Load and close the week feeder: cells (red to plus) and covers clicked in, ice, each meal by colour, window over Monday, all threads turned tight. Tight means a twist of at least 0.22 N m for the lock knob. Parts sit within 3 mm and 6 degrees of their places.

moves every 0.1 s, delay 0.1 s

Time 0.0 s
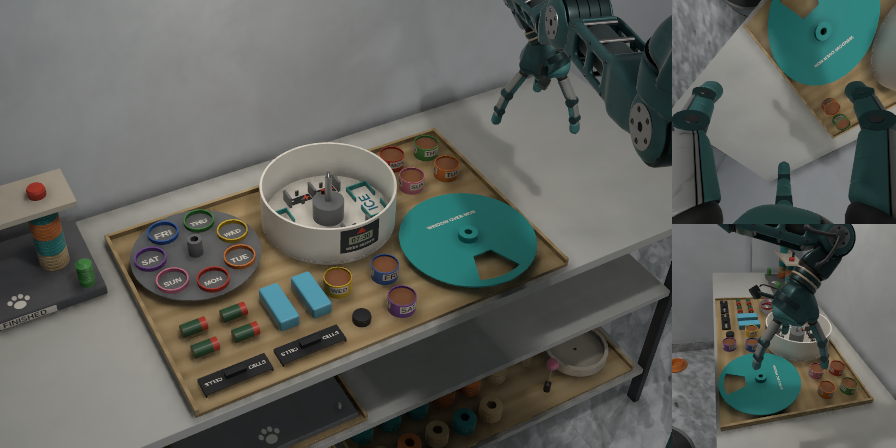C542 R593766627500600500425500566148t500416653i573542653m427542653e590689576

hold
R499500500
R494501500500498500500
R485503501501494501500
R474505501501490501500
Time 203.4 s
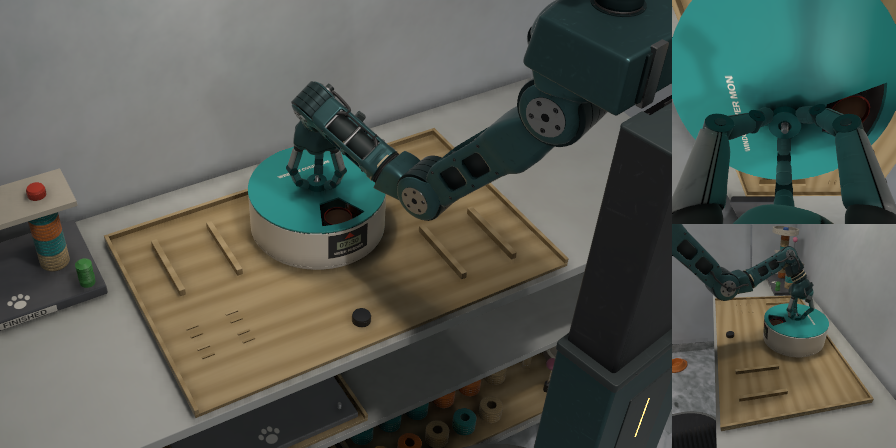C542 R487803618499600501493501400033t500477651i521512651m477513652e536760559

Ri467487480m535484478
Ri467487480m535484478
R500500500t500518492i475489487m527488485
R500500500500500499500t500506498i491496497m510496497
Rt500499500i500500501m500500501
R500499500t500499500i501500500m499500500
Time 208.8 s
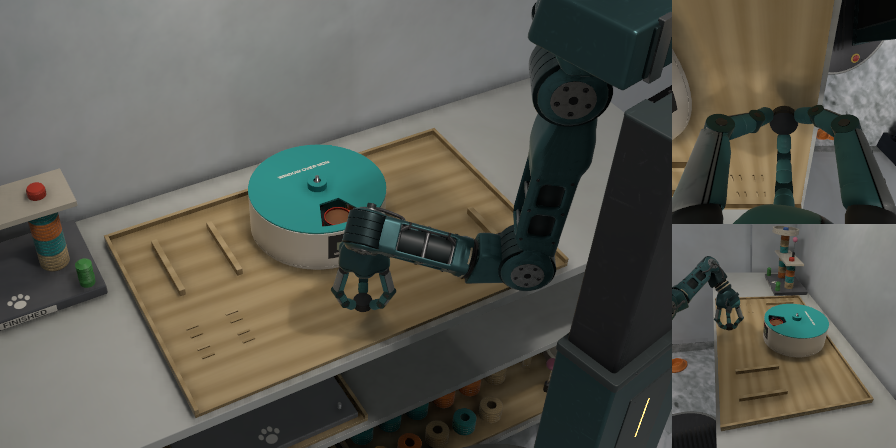C542 R509815550500600500497500400030t500477652i520512652m480512652e573765526

R500482500m514491494e500479500
R500487500m514491494e501480500
Rm514491494
Rm513491493
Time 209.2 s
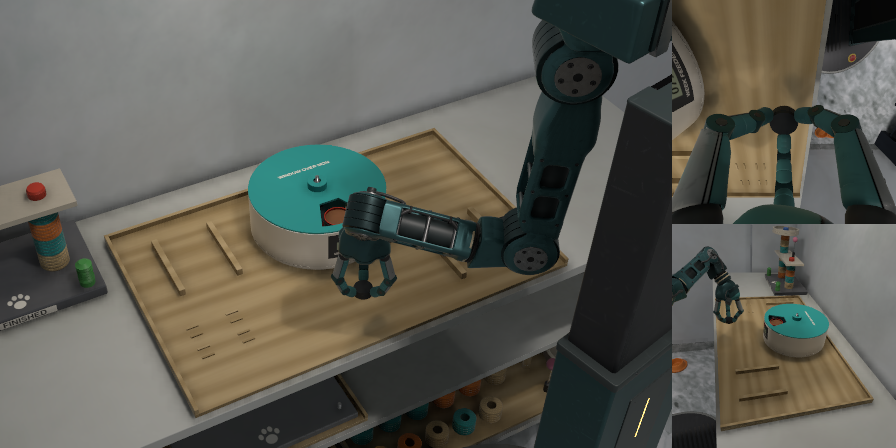C542 R509808550500600500497500400030t500477652i520512652m480512653e573758526

Rm513491493
Rm513490493
Rm513491493
R500499501m513490493
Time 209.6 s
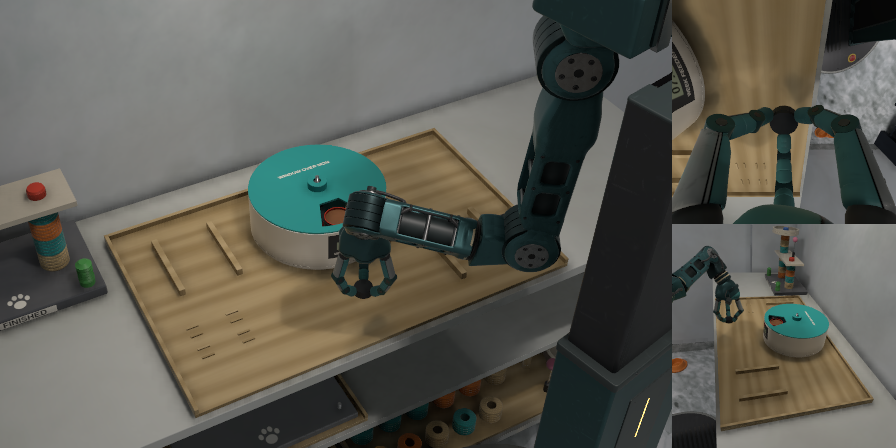C542 R509808550500600500497500400030t500477652i520512652m480512653e573757526

R499495505500499500500m513490493
R496492513500497500500m513490493
R491491526500494500500m513490493
R487490539500491500500m513490493
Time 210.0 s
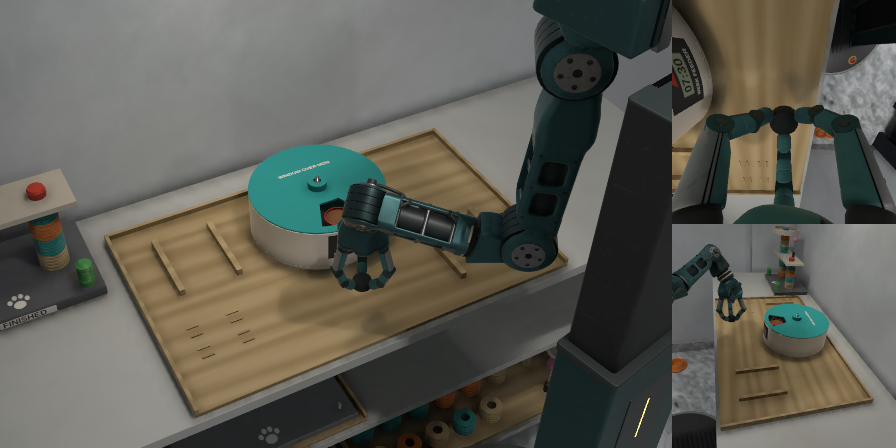C542 R507806556500600500501500400030t500477652i520512652m480512653e571757527

R484488548500488500500i488493495m513490493
R483487552500487501500t500513495i486492494m515489492
R483486554500487501500t500514493i484491492m517488490
R483486553501487500500t500515493i483490491m518487489
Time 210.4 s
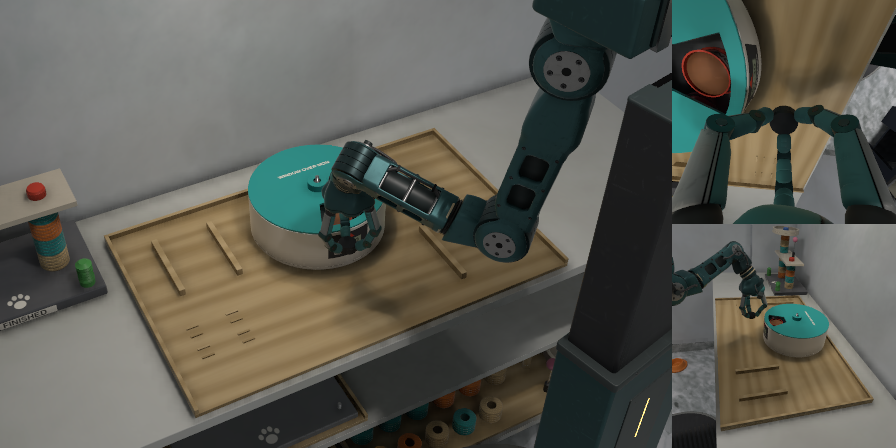C542 R501801575500600499517499402030t500477652i520512652m480512652e564757531

R483486553501487500500m518487489
R483486553501487501500m518487489
R483486553501487501500m518487490
R483487551501488500500m518487490
